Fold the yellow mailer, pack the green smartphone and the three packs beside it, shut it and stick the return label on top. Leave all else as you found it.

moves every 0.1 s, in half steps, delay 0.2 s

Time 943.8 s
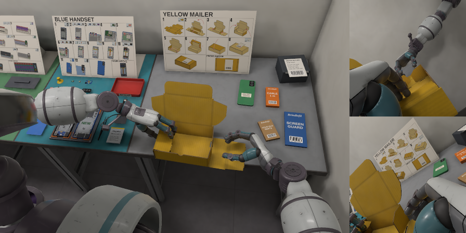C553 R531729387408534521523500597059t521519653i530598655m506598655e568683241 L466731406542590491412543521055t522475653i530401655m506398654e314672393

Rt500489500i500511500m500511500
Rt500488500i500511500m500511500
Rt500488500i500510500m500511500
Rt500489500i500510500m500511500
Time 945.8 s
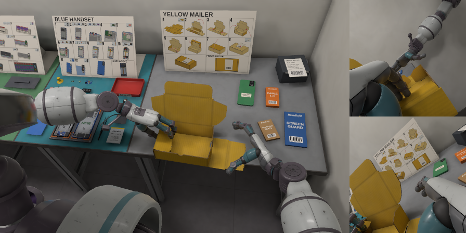C553 R531729387408534521523500597119t521456630i530660630m506660631e568683241 L466731406542590491412543521055t522475653i530401655m506398654e314672393

R433524520
R439522519e491518517
R447518515
R455512512
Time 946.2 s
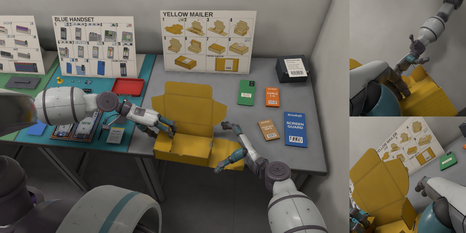C553 R518734391408533521522500597119t521455630i530660630m506660631e565689245 L466731406542590491412543521055t522475653i530401655m506398654e314672393

R461510511
R467508509
R480506506
Ri500498502m500498502
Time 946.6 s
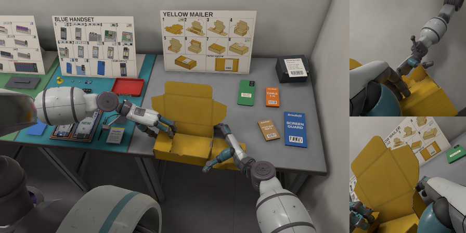C553 R509736393408533521523500597119t521455630i530660630m506660631e564691247 L466731406542590491412543521055t522475653i530401655m506398654e314672393

R500500500i500494506m500495506
R502500500i500491508m500491508
R502500498i500495505m500490509
R502500496i500502498m500489509
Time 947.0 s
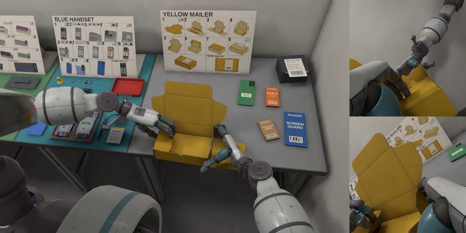C553 R508736393408534521523500597119t521455630i530656634m506655637e564691247 L466731406542590491412543521055t522475653i530401655m506398654e314672393

Rm500489509 L496518500498500500500
R502500498m500489508 L496516500497500494500
R506500497m500489507 L494512501497500492500
R506498497t500504503i500496503m500498500 L496510500497500494500
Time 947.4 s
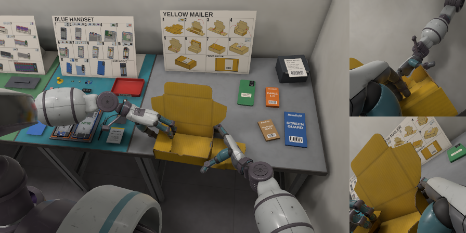C553 R509736392408534521523500597119t521455630i530658632m506642648e564691246 L466731406545589490414546520054t522475653i530401655m506399655e313674391

R504500500t500513509i500489506m500496499 L498508500498500498500
R504500500t500522513i500483508m500492499 Lt501498500
R506500499t500522513i500484507m500490501 Lm500504499
R506500499t501521511i500486507m501486503
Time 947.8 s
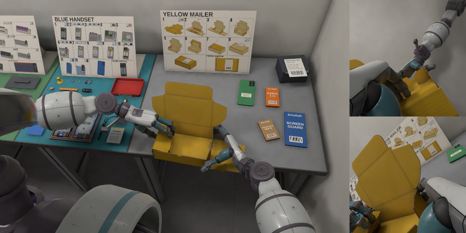C553 R510735391408534521522500597119t521464637i529648638m505638649e564690245 L466731405548587489415550520054t521476653i530403655m506401655e312677389

R504500502t501512506i500495503 Li500503500
R502500502t501511504i500496503m500491503 Lt501496500i500504500m500504500
R504500500t500512505i500493504m500488504
R506500497t500515505i500491505m500487504
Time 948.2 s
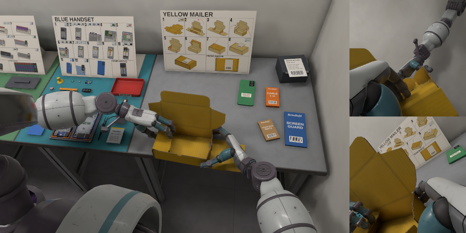C553 R511735391408534521523500597119t522479646i529636644m506633651e564690245 L465731406548587489415549520054t521476653i530403655m506401655e312677389

Rt500516505i500490505m500484504
R502500500t500519504i500490505m500482503
Rt500521504i500487505m500479502
Rt500523504i500486505m500478501
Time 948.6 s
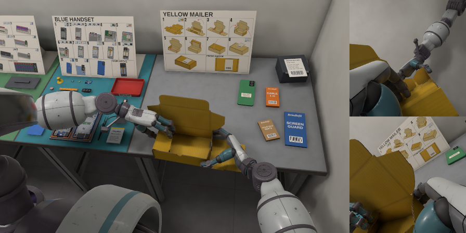C553 R512735391408534522523499597119t521483649i530632648m506632653e564690245 L466731406548587489415549520053t521476653i530403655m506401655e312677389

Rt500524504i500484505m500477501
Rt500525504
hold
hold
L500514500503502514500
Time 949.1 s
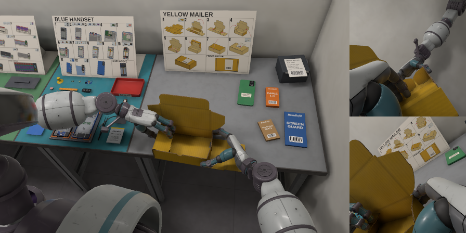C553 R512735391408533522523499597119t521484649i530632649m506632654e564691244 L466731406548587489415549520053t521476653i530403655m506401655e312677389

L502518500506502528500e524440550
L500524500505502534500t500498499i500505499m500505499e533432555
L498532502505500534500e536444549
L496538502505500534500t500499500e538456541
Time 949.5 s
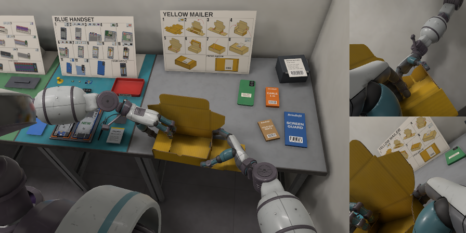C553 R512734391408533522523499597119t520484649i529633649m505632654e563691245 L466730406537593492410538522053t522474653i530402655m506400654e316667396

L494544503505500536500e541464537
L492550505505500536500e541470533
L488556505507500536500
L486560505505500534500
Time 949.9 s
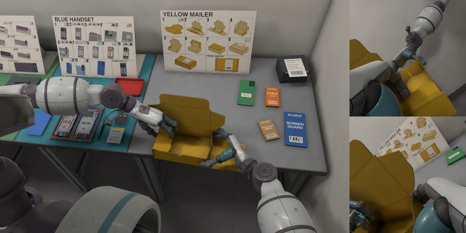C553 R512734391408533522523499597119t520484649i529633649m505632654e563691245 L466729406523597495406524523054t522473653i530400654m506398653e321658402

Rt500523504i500483505m501476502 L486562505505500534500t500499500i500509501
L486564505505500534500t500498499m499510501
L486566505505498532500t500497499i500511500
L484568505505498532500i500512500
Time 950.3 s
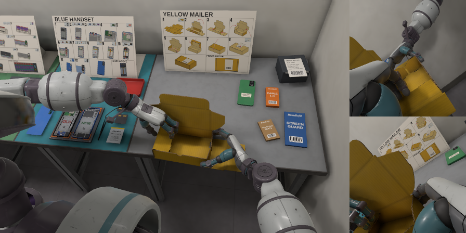C553 R512735391408533522523499597119t521484649i530633650m506633654e564691245 L465728406515599497404515524055t522472653i530398654m506396653e324655405

L484568505507500532500t500497500i500512500m499511501
Lt500497500i500513500
L482570506t500497500
L480570506502498520500t500497499i500514500m500511500
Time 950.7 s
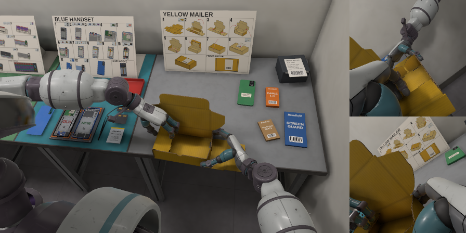C553 R512735391408533522523499597119t521484649i530634650m506633654e564691245 L466727406512599499404512524051t522469652i530399654m506397653e325654406

L478568506499498512500t500496499m500512500
L478566506499500508500t500496499i500515499
L478562506501500508500t500496499i500516499
L482558506501500514500t500496499i499517499m499514500
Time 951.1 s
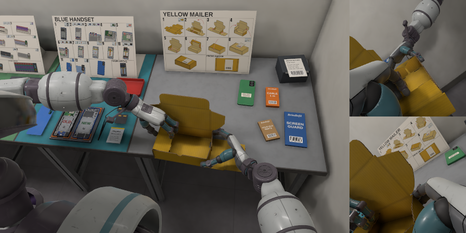C553 R512735391408533522523499597119t521484649i530634650m506633654e564691245 L465728406519598496405520523049t522466651i530398654m507396653e321657403

L484556505t501495499i499518499
Lt500500501i500516499m499514500
Lt500505502i500513500m500512501
L484556505502500520500t500508502i500511500m500511501
L484556505499500514500t500507501
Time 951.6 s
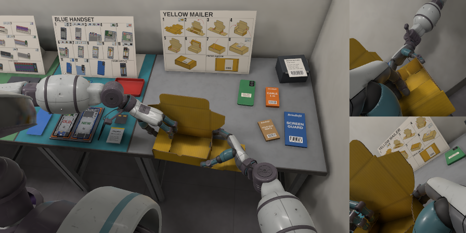C553 R512734391408533522523499597119t521484649i530633650m506633654e564691245 L465729406522597496406523524049t522466652i530397654m506395653e320658402

Rt500522503i500481504m500475501 L484554505499498510500t500504500i500511500
L484552503499500508500e502508498
L484550503497500506500e502508498
L486546503496500504500
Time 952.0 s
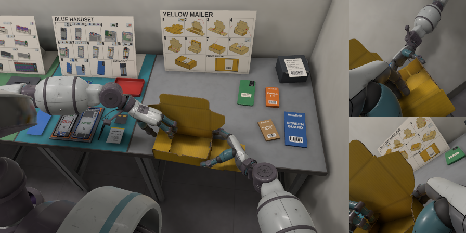C553 R512734391408533522523499597119t521484649i530633650m506632654e564691245 L464729406527596495407527523058t522473653i530396655m507393654e317661400

L486544503498500504500
hold
hold
L490538503499500514500
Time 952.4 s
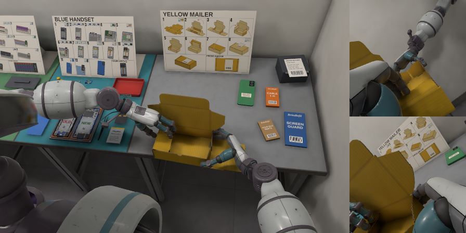C553 R512734391408533522523499597119t521484649i530632649m506632654e564691245 L464730406535594494409535523060t522473653i530395655m506392654e315664397

hold
hold
L488538503499500512500
L488538505499500510500
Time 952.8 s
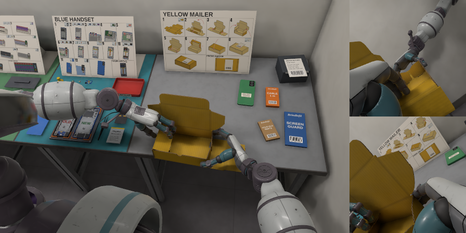C553 R512734391408533522523499597119t521484649i529632650m505632654e564691244 L464730406535594493409535523059t522473653i530395655m507392654e315664397

L488538505499500510500
L488536503499500510500
L488536503499500508500
L488536503499500508500
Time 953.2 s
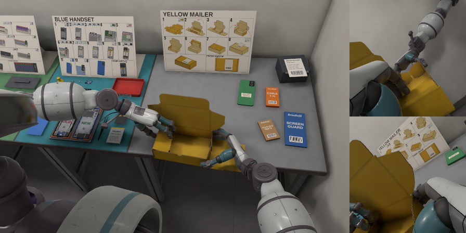C553 R512734391408533522523499597119t521484649i529632650m506632654e564691244 L463731406536593493410537523060t522473653i530395655m507392654e314666396

hold
hold
Rt500521503 L490534503499500510500
L490534503499500508500
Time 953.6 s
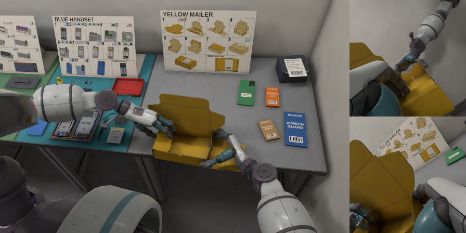C553 R512734391408533522524499597119t521484649i529632650m505632654e564691244 L463731406538592492411539522060t522473653i530394655m507391655e313667395

L488532503499500508500
L488532505499500508500
L490532505499500508500
L490530503499500508500
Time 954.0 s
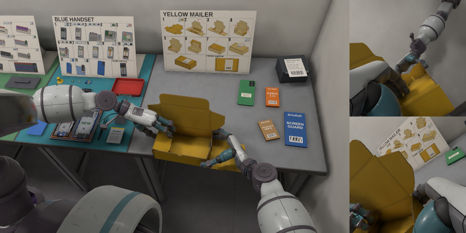C553 R512734391408533523524499597119t521484649i530632650m506632654e564691244 L463731406540591492411540522061t522473653i530394655m506391655e313669394

L490530503499500508500
L490530503499500506500
hold
hold
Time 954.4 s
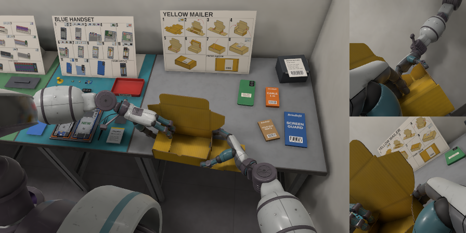C553 R512734391408533523524499597119t521484649i530632650m506632654e564691244 L463731406541591491412542522060t522473653i530394655m506391655e312670393

L490528503
hold
hold
hold
hold
hold
hold
hold
hold
Rt499520503
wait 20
Rt498519503m501475501
hold
hold
hold
hold
L492520503496500498500
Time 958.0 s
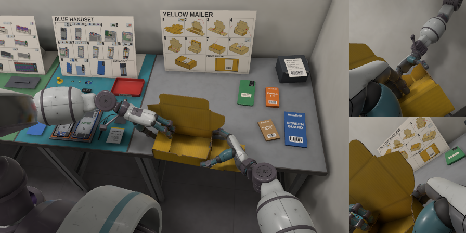C553 R511735391408533523524499597119t521483649i530632650m506632654e564691244 L463731406542590491412543522060t522473653i530394655m506391655e312671392

L492514503493500487500t500502500i500513499m499514499
L494506501492500479500t500506500i500508499m499510499
Rt498517503i499485505m499478502 L496498500494500476500t500510501i500503500m500505499
Rt499511502i499489504m499481502 L500494500494500474500t500509500e496552456
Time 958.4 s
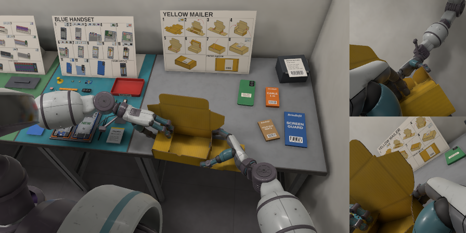C553 R511735391408533522523499597119t521483649i530632650m506631654e564690244 L463731406552584487418554520055t521475653i530400654m506399655e310679386

Rt499505500i499494502m500484501 L502490500494500474500t500506500i500499500m500499500
Rt499501499i500497501m500488501 L496492502494500476500
Rt499499498i501500500m500490500 L490496503494500478500
Rt499499499i500502499m500492500 L484500503494500480500
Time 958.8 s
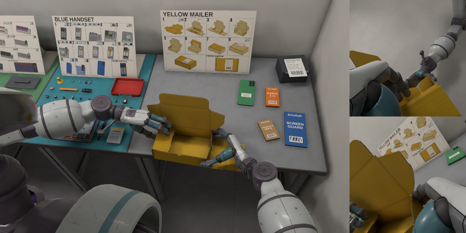C553 R512734391408533522523500597119t522481648i529632650m506630655e564690245 L463728406567573483429569518063t521484653i530400654m506400654e309690376

Rm500492500 L482504504497500484500
Rm500494501 L488504503
Rt498503501 L496502500498500496500
R500502500t498505502i500499501m501493501 L500502500
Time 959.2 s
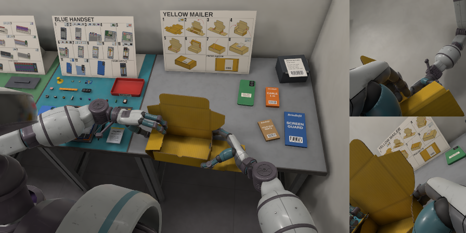C553 R512734391408534521523500597119t522477646i530634649m505628654e564690245 L460728407574565482437576516064t521485653i530400654m506400654e309696370

Rt498506502i500498501 L500504500500500500500
Rm500492501
Rt499504501
Rt499503501 Lt500499500
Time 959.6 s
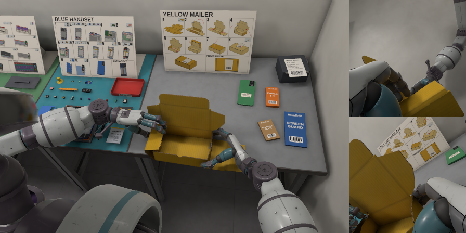C553 R512734391408534521523500597119t521478647i530633650m506629654e564690245 L460728407574564481438577516064t521485653i530400654m506400654e309697370

Rt499502500
hold
R500502498m500493500
Rt499503501
Rt499504502
hold
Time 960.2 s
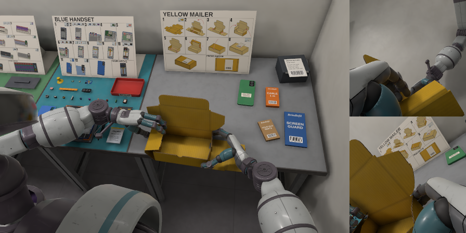C553 R512735391408534521523500597119t521478646i530633650m506629654e564690245 L460728407574564481438577516064t521484653i530400654m506400654e309697370

Rt499503501
Rt499510503i500494502m500490501 L498500496500500502500t500503501i500496500m500496500
Rt499522505i500485504m500485501 L493498493500498504500t500507501i500493500m500493500
Rt499529506i500481505m500482501 L487496491500498504500t500510500i500491500m500491500
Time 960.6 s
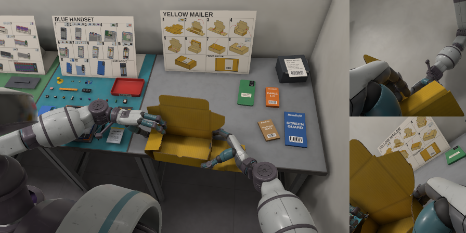C553 R512735391408534521522500597119t521479647i530632650m506629654e564690245 L460728407574565481437576516065t521485653i530399654m506399654e309696370

Ri500482504m500480501 L485496491501498506500t500506499
Ri500481504 L487494491503498506500
L489494491503498506500t500501500e479474508
L491496487501498512500t500502500i500497500m500498500e479464516
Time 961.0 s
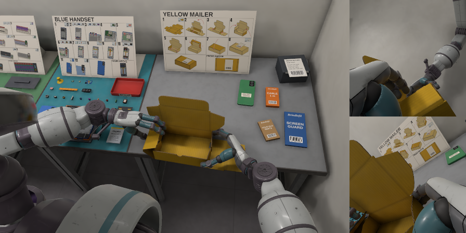C553 R512735391408533521523500597119t521482649i530631651m506630654e564690245 L457727405572568484434574515082t521493653i530391654m506390654e305693370

L495494484504498518500t500506500i500494500m500494500e480452528
L498490480506500524500
L500488478507502530500
L502486478507502534500e501424556
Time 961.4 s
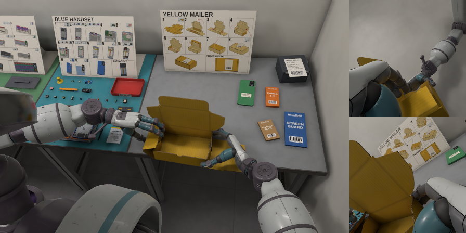C553 R512735391408533521523500597119t521482649i530630651m506630654e564690245 L456726401563577486425564516092t521498653i530386654m505386654e301683376

L502492478507500534500e509430553
L504500480507500534500e519430557
L503506486507500536500
Rt498525504i500480504 L503512490507500534500t500499500m500501500
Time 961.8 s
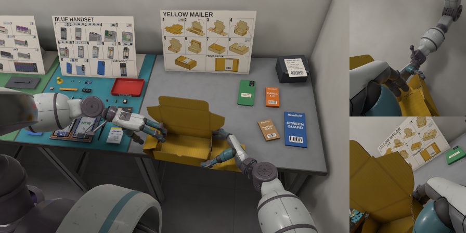C553 R512735391408533521523500597119t521482649i530630651m506630654e564690245 L455726396542591491412543520094t521499653i530385654m505385654e302667388

L501522492507500534500
L501530492507500534500
L499536494507500532500
L494532499506500524500
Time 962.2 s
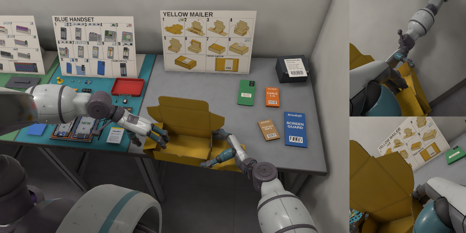C553 R512735391408533521523500597119t521482649i530630651m506630654e564690245 L455731395517598496404518521093t521499653i530385654m505385654e311660397

L486514503e507490507
L482502504
L480500504
Rt498524504 L480502504
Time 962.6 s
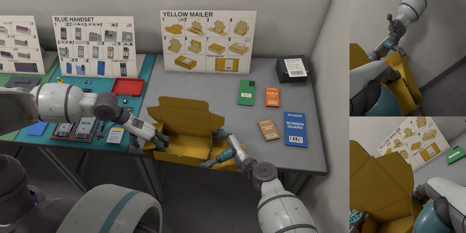C553 R512735391408533521523500597119t521482649i530630651m506630654e564690245 L452735395507600499403507521093t521499653i530385654m505385654e313658399

L480500506
L494496503i500501500
Rt498523504i499479505 L516486499498500496500
L530478497497500490500t500501500i499500500
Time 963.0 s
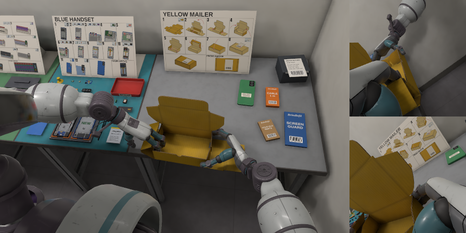C553 R511735391408533522523500597119t521482649i530630651m506630654e564690245 L449735396507600499403507521095t521499653i530385654m505382654e310657397

L528478500497500484500
L516480501494500478500i500499500m500499500
L504478506494500472500
Ri500477504 L499480508493500468500
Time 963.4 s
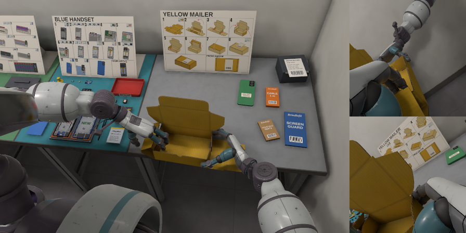C553 R512735391408533521523500597119t521482649i530631651m506630654e564690245 L455730395518598496404519521094t521499653i529385654m506385654e310659397

L497482510493500466500
L497488514493500466500t501495500i500505500m500504500
L496496520493500466500t501494500i500506500m500505500
L494504523491500467500t500494500i500507500m500505500
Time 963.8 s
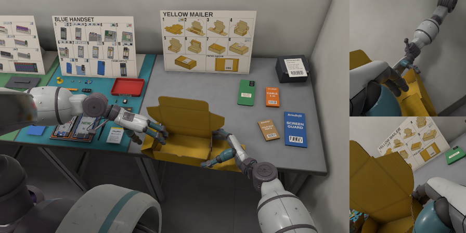C553 R512735391408533522523500597119t521481649i530630651m506630654e564690245 L455725397541591491411542520093t521499653i530386654m506385654e303665389

L492512527491500467500t500496500m500505500e491580439
L492514529493498466500t500493501i500505501m500502500
Rt498522503m499481500 L492516529493498466500t500498500i500501500
L494514521494500474500m500501500
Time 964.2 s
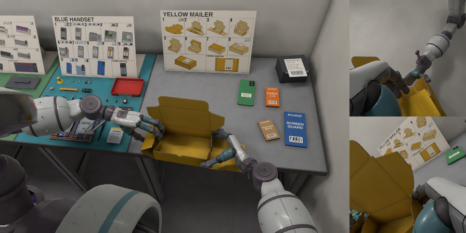C553 R512735391408533522523500597119t521481649i530630651m506630654e564690245 L455726403562577486424563517079t521491653i530393654m506391654e300681376

L499508510497500486500
Lt500501500i500499500
L500502500
hold
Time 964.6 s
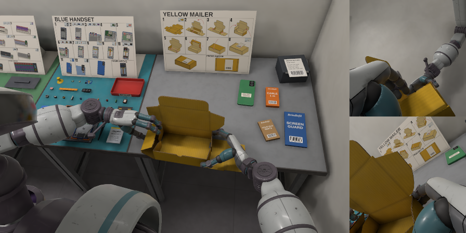C553 R512735391408533521523500597119t521482648i530630651m506630654e564690245 L454727406571569484433573515078t521491653i530393654m506392654e302691370

hold
L512504501499500494500t500498500i500502500m500502500
L526506502497502490500t500495500i500505500m500505500
L532508499500502496500t500495500i500506500m500505500e527516510
L532504499503500508500t500494500i500506500m500506500
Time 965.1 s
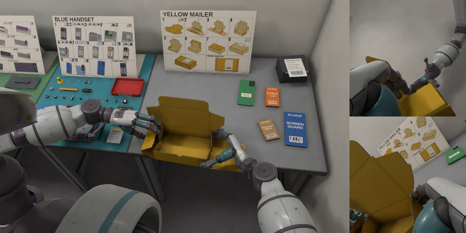C553 R512735391408533522523500597119t521482648i530630651m506630654e564690245 L456728406573567484435574515077t521491653i530394654m506393654e305694369

L526502496503500516500t499500500i500505500m500505500
L520502494504500518500t500501500i500505500m500505500
L516504497504500518500i500505500m501500500
L512506497506500518500t501492500m500501500
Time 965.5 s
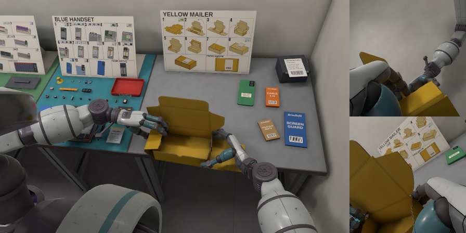C553 R512735391408533522523500597119t521482648i530630651m506630654e564690245 L462729405568572484430570516067t521488653i530401654m506400655e308690376

L508506499506500518500t501477498i500511499m500505499
L508506499504500520500t502465495i500518497m500511498
L508504497504500522500t502464493i500520496m500511497e513440553
L510502497506502524500t503462491i499521495m500514497e519432557
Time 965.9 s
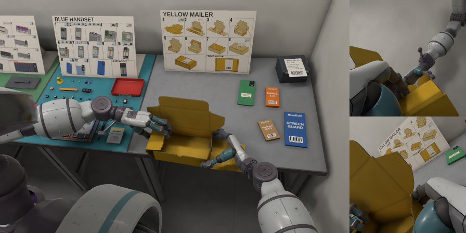C553 R512735391408533522523500597119t521482648i530630651m506630654e564690244 L464731405557581487421559518058t521483653i530407654m506403654e310681384

L510504497506502526500i499520495m500513497
L510502497506502524500m500508499
L508504495506500522500m500502500
L508504495506500522500m500501500
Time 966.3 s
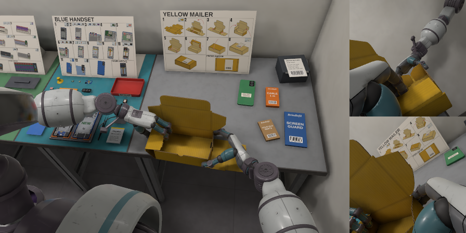C553 R513734391408533522523500597119t521481648i530630651m506630654e564690244 L464733405540591490411542521037t521475652i529417652m506417651e314666396

L508502497504502518500i500512497
L506500497503502516500t504465490i500517496m500507499e526466528
L506500497503502514500
L506500497503502512500
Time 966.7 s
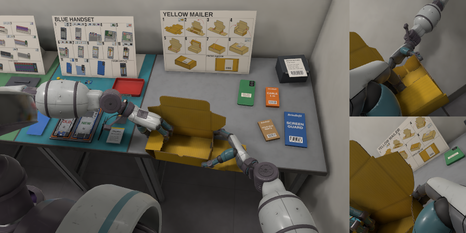C553 R513734391408533522523500597119t521481648i530629651m506629654e564690244 L463735405525597494406526522031t521470652i529420652m506419651e320657403

Lt503470491m500501500
Lt503475493i500510498m500499501
L506496496500500500500t502479495i500508499m500498502
Rt499522504 L506496496t502482496i500507499m500497501
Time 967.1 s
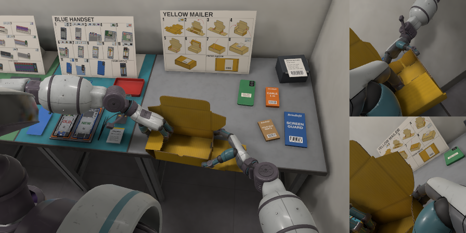C553 R513734391408533522523500597119t521481648i530629651m506629654e564690244 L463736405518598496404518522023t521467651i529423652m506424651e322654405

L506498496500502498500t501485497i500506499m500497501
Lt501488498i500504500m500497501
Lt501489498i500503500m500497501
Lt501489498
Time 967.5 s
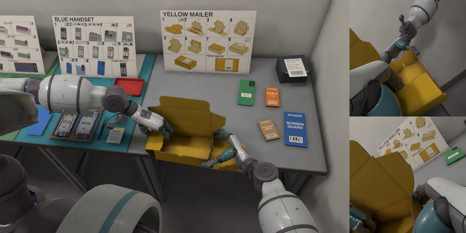C553 R512734391408533522523500597119t521481648i530629651m506629654e564690244 L463736405517598496404518522028t521469652i530421653m506421652e322653405

Li500505499
Lt501488498
Lt501486497i500507498
Lt501492499i500504499
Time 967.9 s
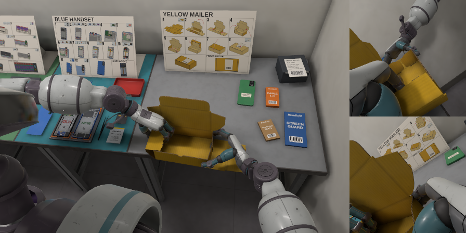C553 R512734391408533522523500597119t521481648i530629651m506629654e564690244 L463736405518598496404518522031t521470652i530419654m506419653e322653405

L506500497t500499500i500500501
L506500497500502500500t500501500i500499501
L506500499i500499500m500499500
L506500499500500502500t500499499i500500499m500498500
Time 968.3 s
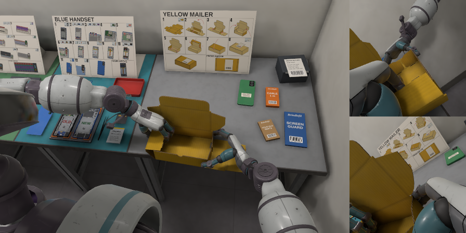C553 R512734391408533522523500597119t521481648i530629651m506629654e564690244 L464736405518598496404518522034t521472653i530418654m506419653e323653405

Li500499499m500498500
L504500500t500502500i500495500m500495500
L504500500t500506501i500488501m500490501
L506500499500500502500t500510501i500486501m500487501
